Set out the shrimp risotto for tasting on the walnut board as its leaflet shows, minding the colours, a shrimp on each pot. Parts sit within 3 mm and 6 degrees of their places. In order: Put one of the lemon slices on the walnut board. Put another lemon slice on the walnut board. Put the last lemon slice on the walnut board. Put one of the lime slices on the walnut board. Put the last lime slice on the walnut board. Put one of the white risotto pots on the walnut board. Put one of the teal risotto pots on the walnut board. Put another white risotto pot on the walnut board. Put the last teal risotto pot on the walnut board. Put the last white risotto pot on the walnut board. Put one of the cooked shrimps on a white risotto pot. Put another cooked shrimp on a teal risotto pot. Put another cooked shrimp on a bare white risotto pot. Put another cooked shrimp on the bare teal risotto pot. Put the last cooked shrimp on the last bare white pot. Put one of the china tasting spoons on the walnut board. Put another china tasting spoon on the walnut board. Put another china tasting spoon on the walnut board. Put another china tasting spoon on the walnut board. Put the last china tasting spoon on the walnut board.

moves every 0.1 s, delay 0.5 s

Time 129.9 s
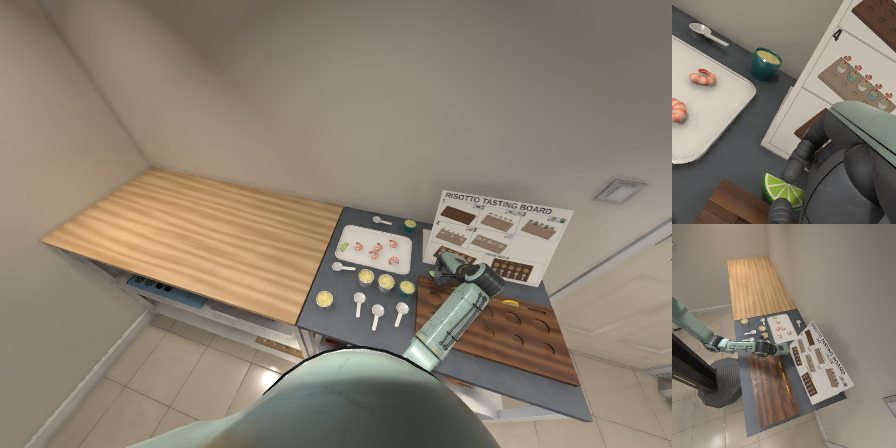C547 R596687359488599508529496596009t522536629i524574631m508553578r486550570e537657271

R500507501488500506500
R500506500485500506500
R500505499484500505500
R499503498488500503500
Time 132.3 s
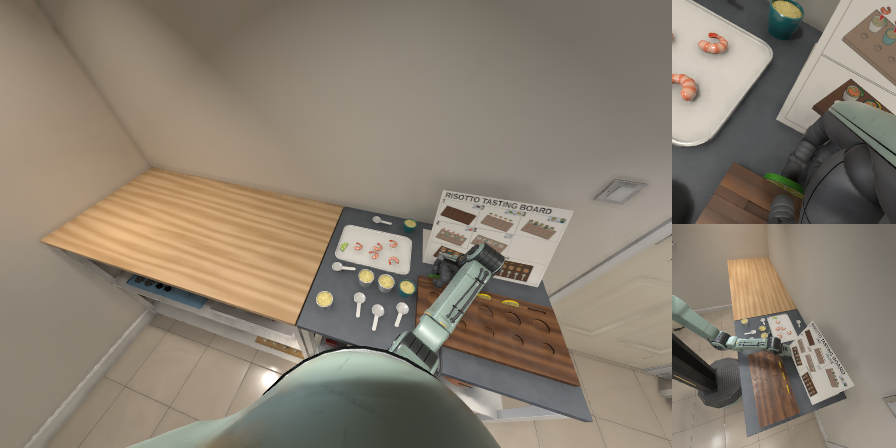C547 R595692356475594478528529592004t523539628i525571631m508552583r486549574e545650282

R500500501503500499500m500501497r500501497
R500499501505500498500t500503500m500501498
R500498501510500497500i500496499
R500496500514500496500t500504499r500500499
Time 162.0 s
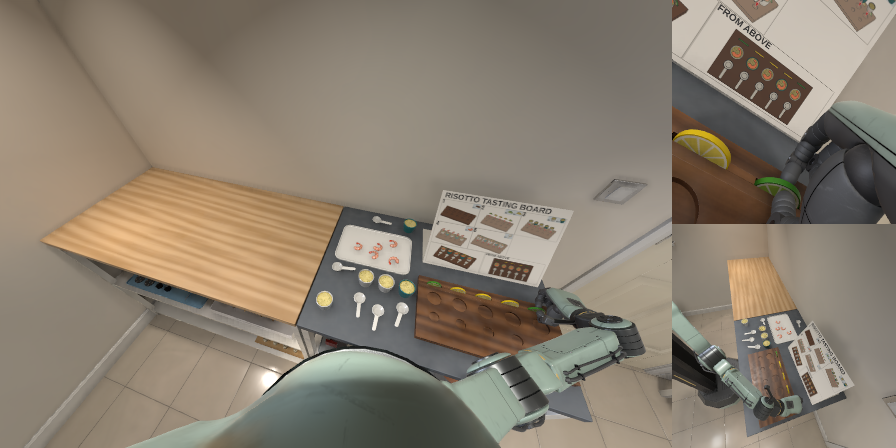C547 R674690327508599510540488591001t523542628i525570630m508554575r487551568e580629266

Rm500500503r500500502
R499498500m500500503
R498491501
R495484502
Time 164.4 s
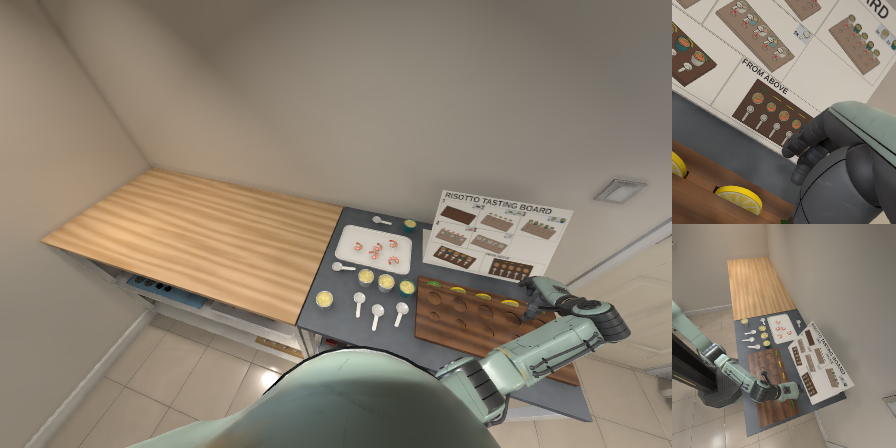C547 R660680331508599510540488591098t520495649i529622650m506602650r487548579e568641266

R462498508499501501500t500511500i500490500m500489500
R454497508t500510500i500490500m500489500
R450497509499501502500t500510500i500490500m500489500
R450498509498501502500t500505500i500489500m500495500
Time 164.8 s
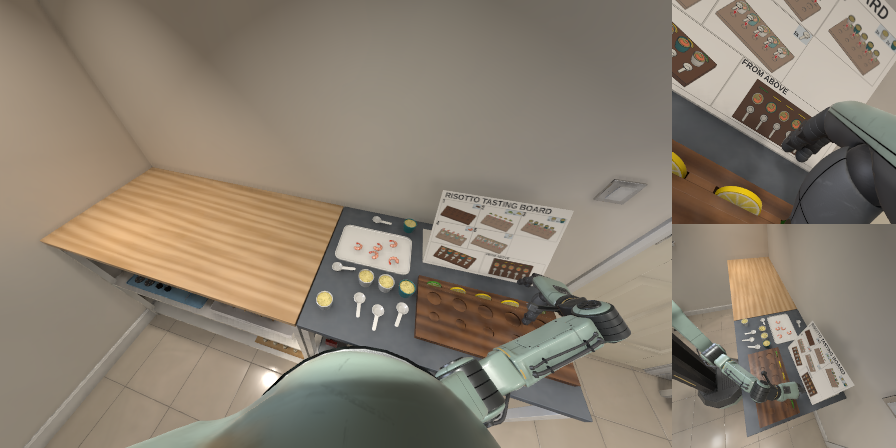C547 R660680331508599510540488591115t519488648i531624649m508624650r487548579e568641266

R450498510498501502500t500504500i500496500m500495500
R450498510499501502500t500503500i500496500
R450497510499501502500t500503500
R450497509499501502500t500501500i500499500
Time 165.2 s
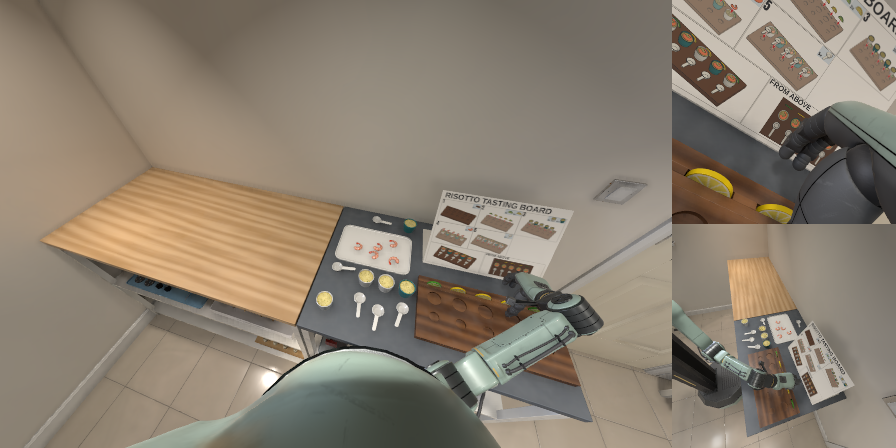C547 R645679334508599508542489590089t519502649i530611650m508609650r487548579e557649266

R450497509498501502500t500507500i500496500m500496500r500500499
R450498510498501502500t500501500i500499500m501500500r500500501
R450498510499501502500t500504500i500497500m500498500r500500499
R450497510499501502500t500498500i500502500m500502500r500500501
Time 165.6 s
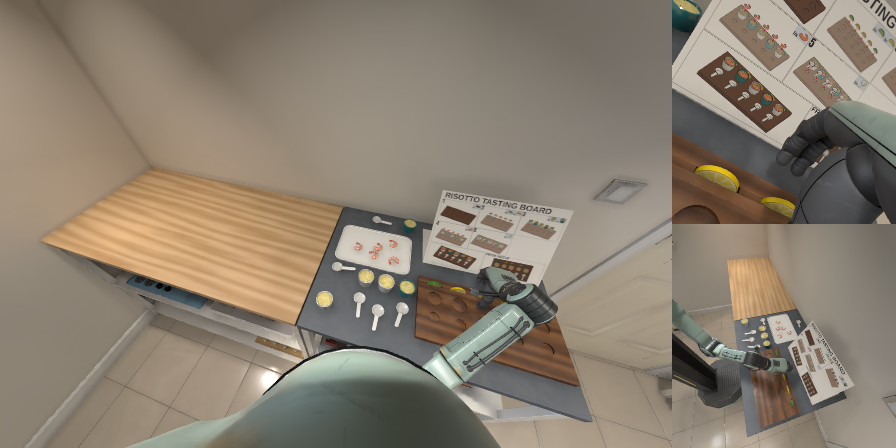C547 R622678338506600506544492589074t519509649i530603650m508601650r487548579e542657265

R451497509499501502500
R451497509499501502500
R450498509498501502500
R450497510498501502500
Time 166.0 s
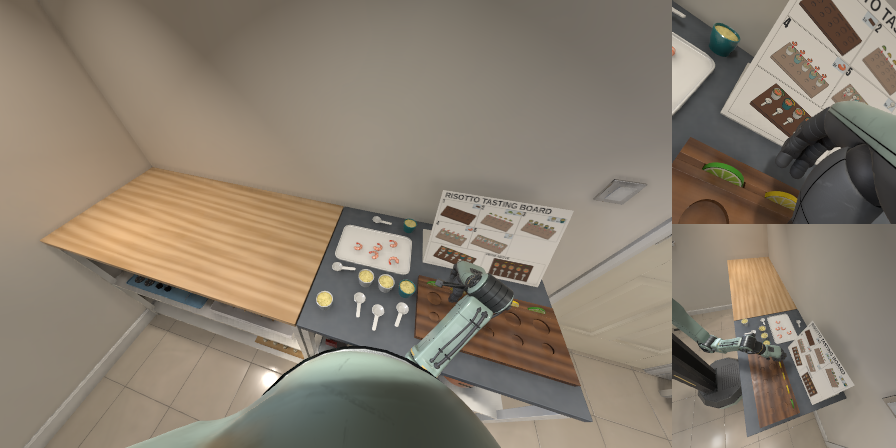C547 R600676342505600504546494589066t519513649i530599650m508599650r487548579e529662263

R451497510499501502500
R452497509499501502500
R460501507499501502500
R471503505
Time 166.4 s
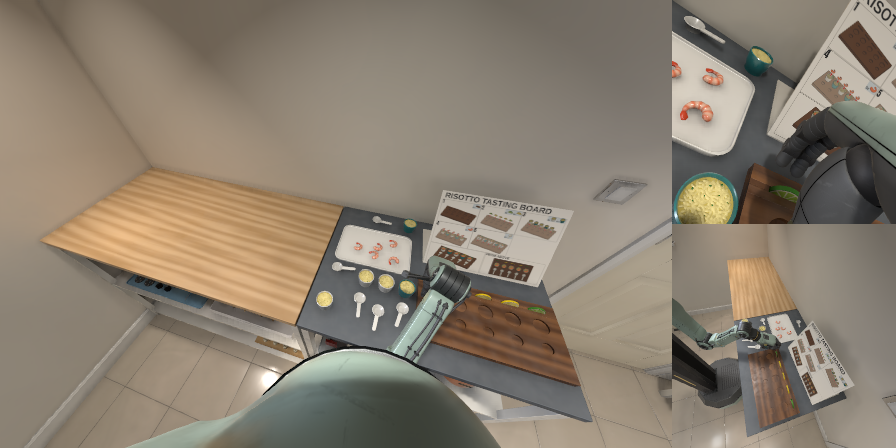C547 R577675346503600503548496588069t519512649i530601650m508600650r487548580e519664260

R484503503
R495501501500500501500
hold
R500500500
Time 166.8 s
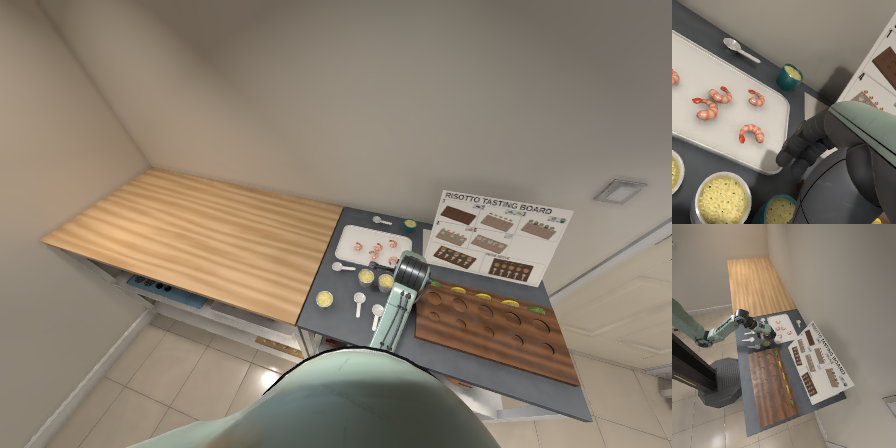C547 R555674350501600500550499586070t519512649i530601650m508601650r487548580e512665258

R500501500
R500506500
R500513499
R500517499
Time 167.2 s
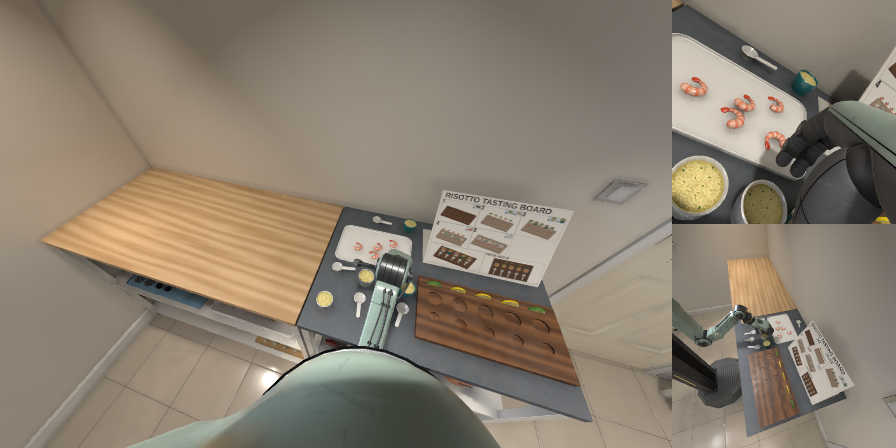C547 R547675351500600500551500586070t519512649i530601650m508601650r487548580e510666257

R500517500
R500515500
R500512500
R500506500
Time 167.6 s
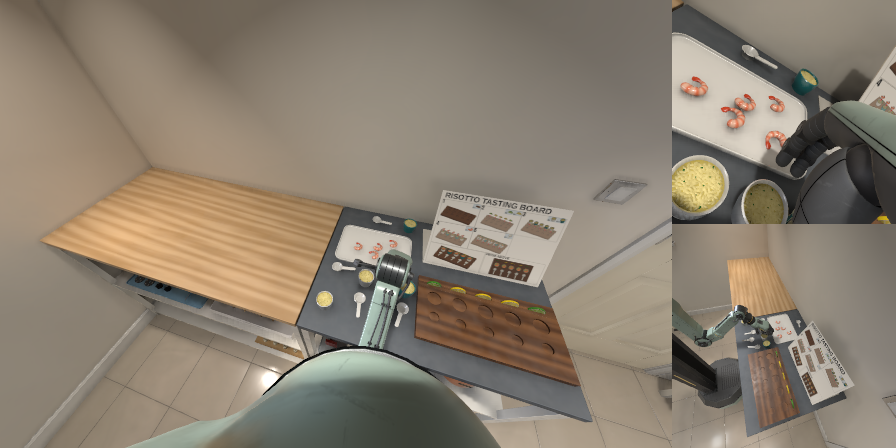C547 R547676351500600500551500586070t519512649i530601650m508601650r487548580e510666256

hold
hold
Rt500502500i500498500m500497500
Rt500505500i500495500m500495500
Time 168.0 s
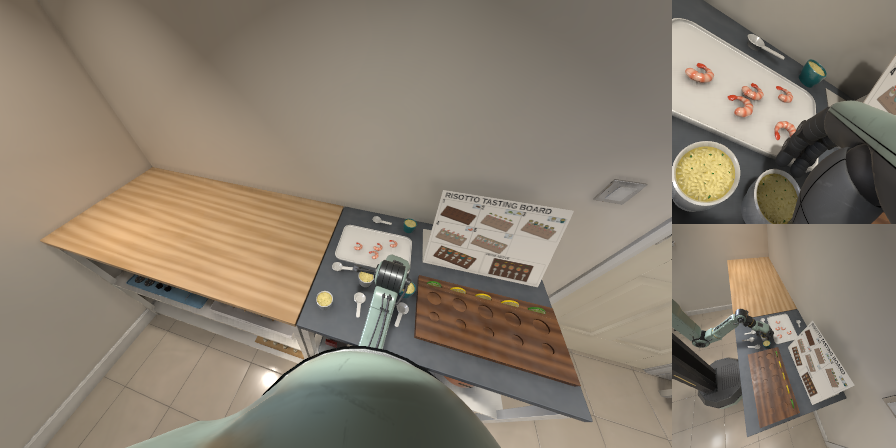C547 R547683351500600500551500586070t519512649i530601650m508601650r487548580e508666253

Rm500495500
Rt500504500i500495500m500495500
Rt500504500i500495500m500495500
Rt500504500i500495500m500495500
Rt500504500i500495500m500495500
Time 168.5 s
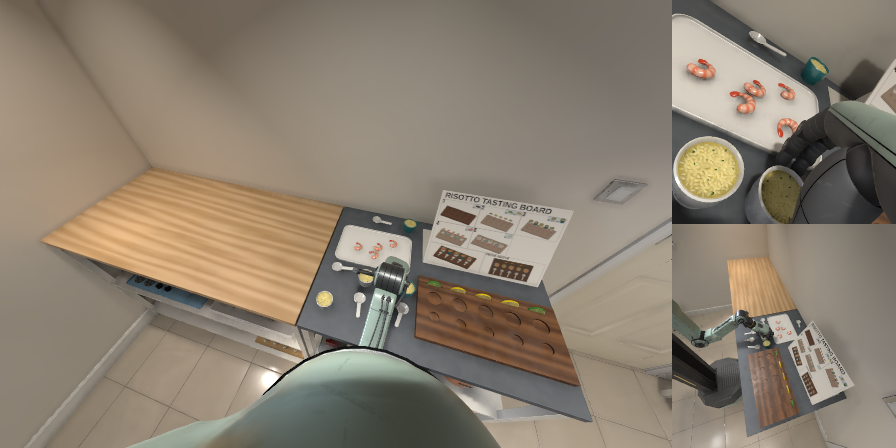C547 R547685351500600500551500586069t519512649i530601650m508600650r487548580e508666252

Rt500504500i500495500m500495500
Rt500499500i500499500m500501500
Rt500504499i500499499m500499499r500500499
Rt500508499i500497499m500497499r500500497
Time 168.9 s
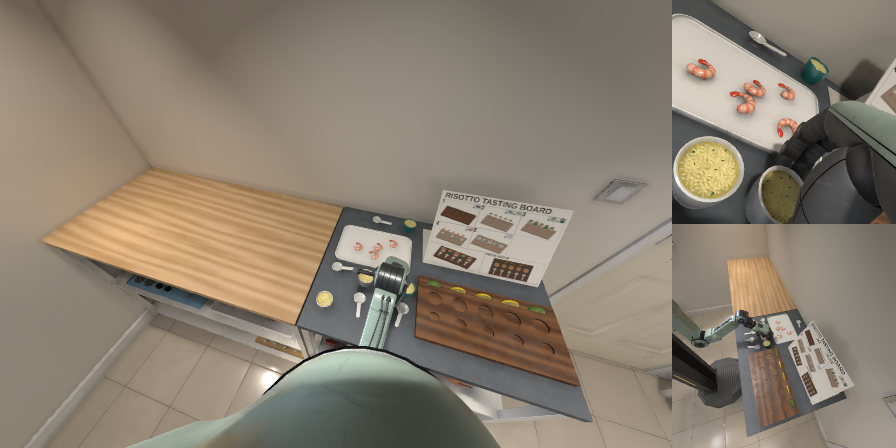C547 R547685351500600500551500586057t520517649i530594650m508593650r487548580e508666252

Rt501511498i500495499m500495498r500500496
R500497500m500495499
R500490500t501510499i499495500m500494499r500500496
R501479499t500510499
R505467499r500500497
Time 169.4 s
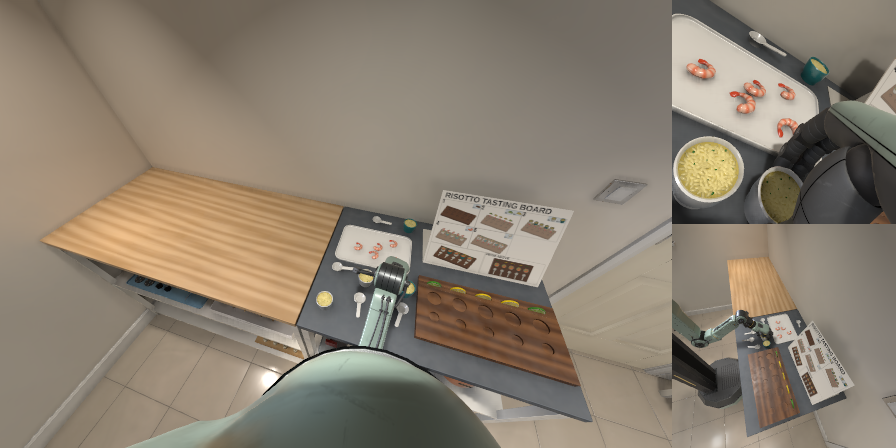C547 R547685351500600500551500586051t520520649i531590650m508590650r487548579e508666252

R515464496499501500500i500495499r500501497
R531472491499504501500
R543482487499505501500r500501497
R549491485498506501500
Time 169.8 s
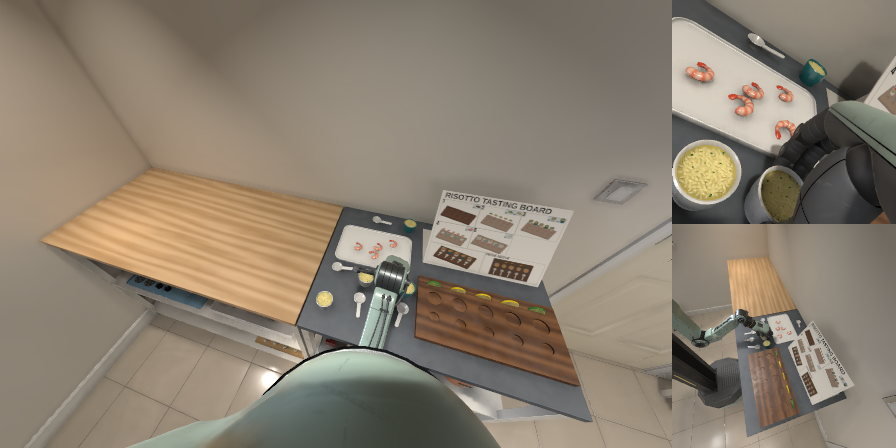C547 R547682351500600500551500586050t520521648i531590650m508590650r487548575e508666252

R550496485498506501500r500501497
R550499485498506500500
R550500485499506500500
R550499485499506500500r500501499
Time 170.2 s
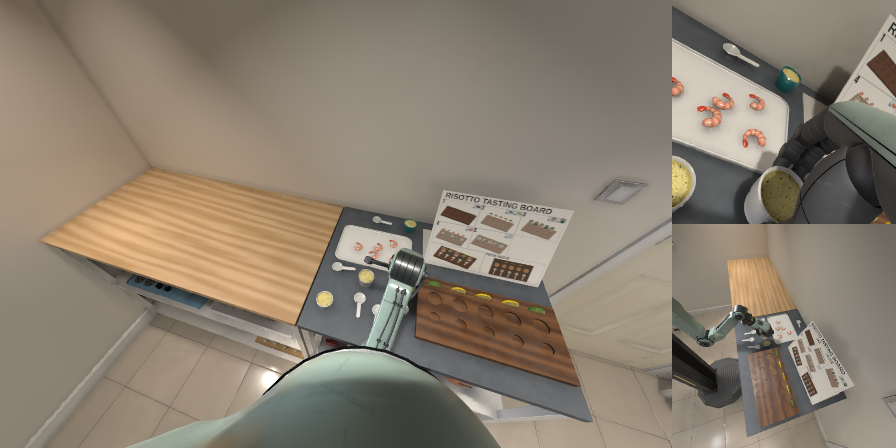C547 R557669348499600500554501584049t520521649i531589650m508589650r487549571e513665260

R550499485499506500500
R550500485499506500500
R549500485499506500500
R549499485498506500500
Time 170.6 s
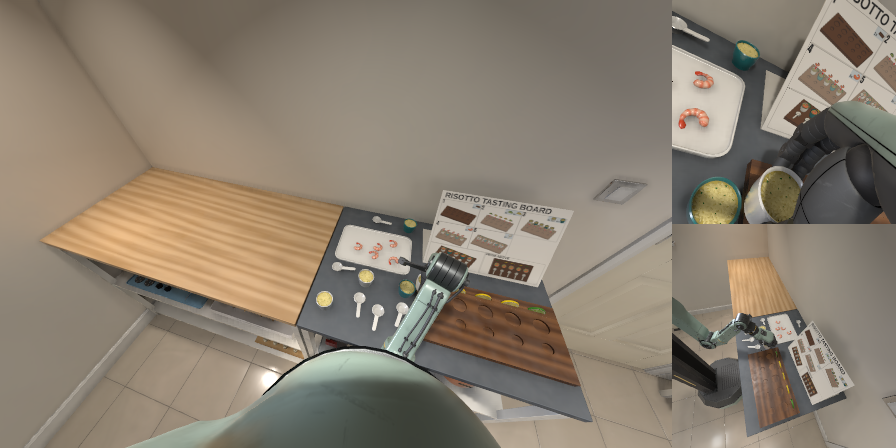C547 R579667341497600497561504579049t520521649i531589650m508589650r487550568e522663264

R550499485498506500500
R550499486499506500500
R550499486499506500500
R549499485499506500500
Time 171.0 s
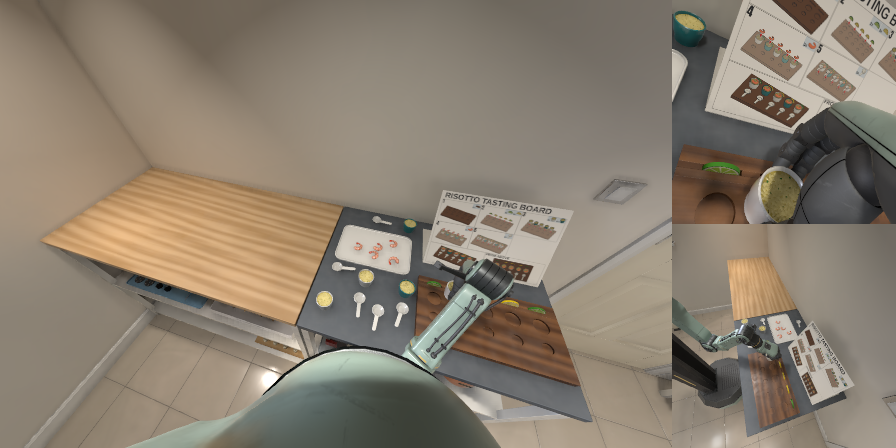C547 R601667335495600496568506573049t520521649i531589650m508589650r487551567e532660267

R549499485500506500500
R550499485500506500500
R550499485499506499500
R550499486499506499500
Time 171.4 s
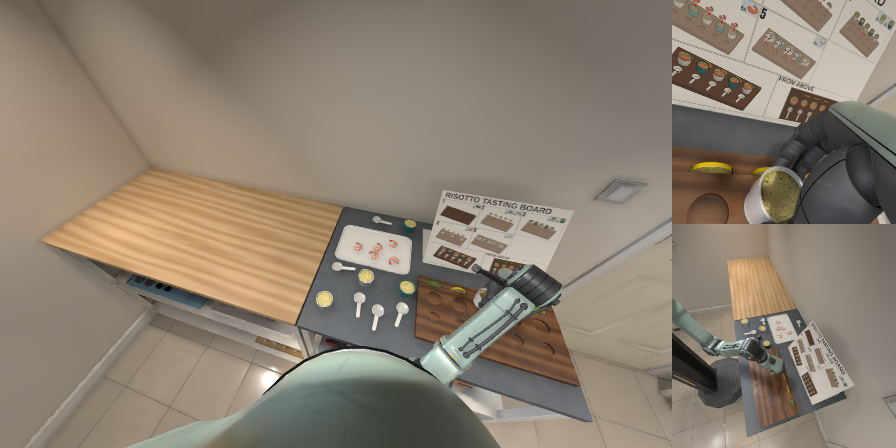C547 R623667328493600494574509567049t520521649i531589650m508589650r487551567e545655269

R548502486499506500500
R545508487499505500500
R536515489500504499500
R519520495500503499500
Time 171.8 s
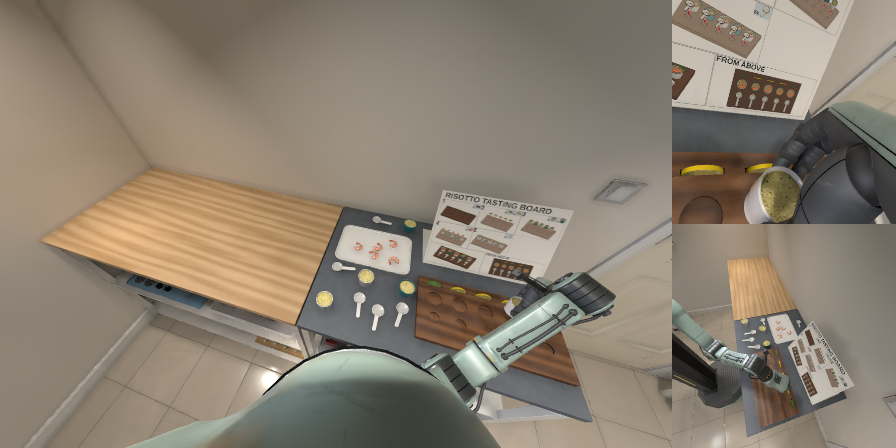C547 R646667321490599494580511560049t520521649i531589650m508589650r487551567e559647269

R505520500
R499511502
hold
hold
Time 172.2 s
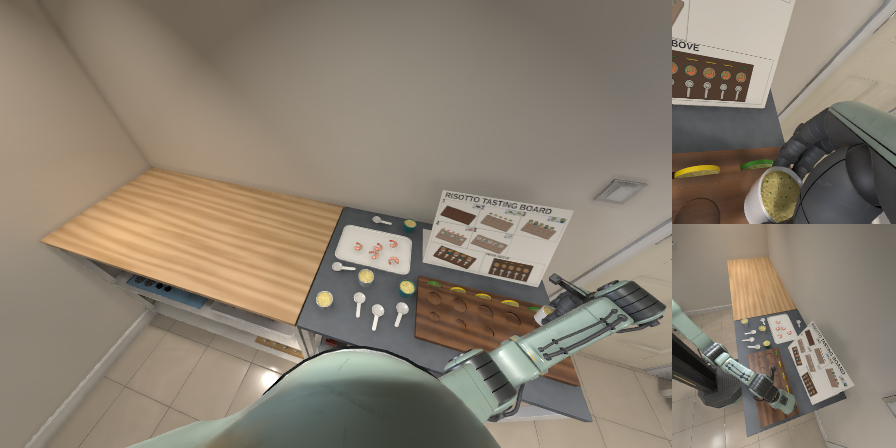C547 R666670315488599493584514553049t520521649i531589650m508589650r487551567e572636269

hold
R500504501500500499500
R500507501500500498500
R499508501t502510499
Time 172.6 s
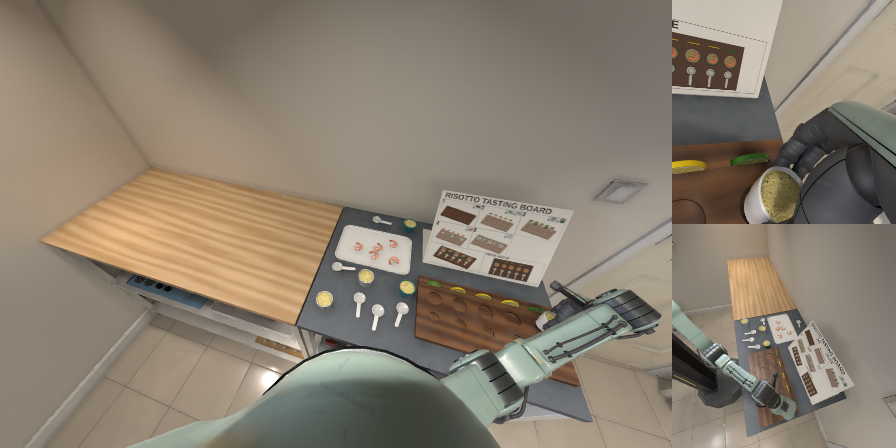C547 R670676314489599493585513551049t520521649i531589650m508589650r487551567e574634268

R499505501
R501503501
R502501501
R501501501501500498500
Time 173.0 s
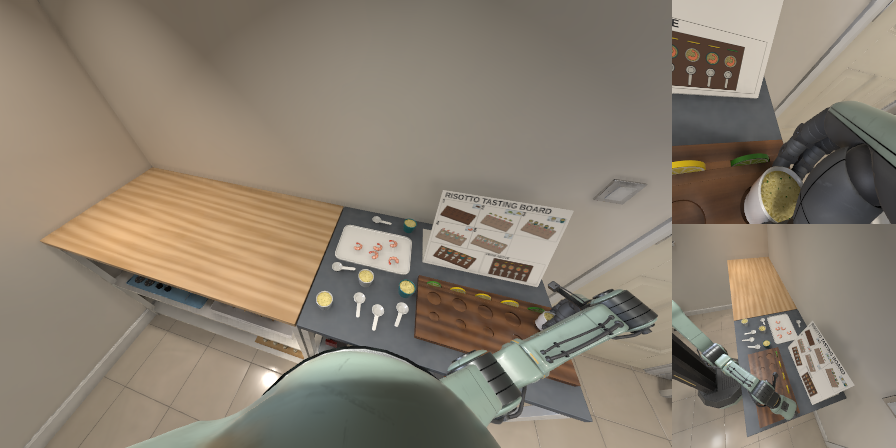C547 R670678314490599494585512551049t520521649i531589650m508589650r487551567e574635269

R500501500503500495500
R497501499504500493500
R496501498504500492500
R497502498503500495500
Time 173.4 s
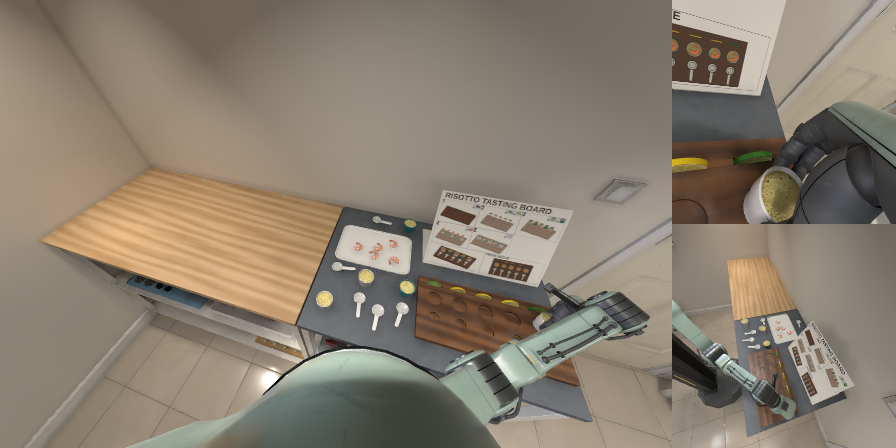C547 R670680314491599494585511551049t520521649i531589650m508589650r487551567e573636269

R498502499t500511499m500496499
R500502500
hold
hold
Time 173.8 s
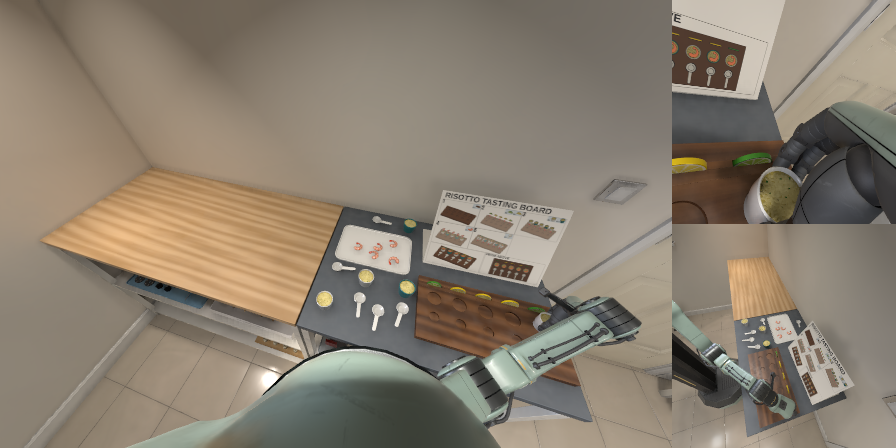C547 R670680314498600498586503552049t521520649i531589650m508588650r487551567e570639267

Rt500508499i499496500m500496499
Rt500503500i500499500m500499500
Rt500499500i500501500m500501500
hold
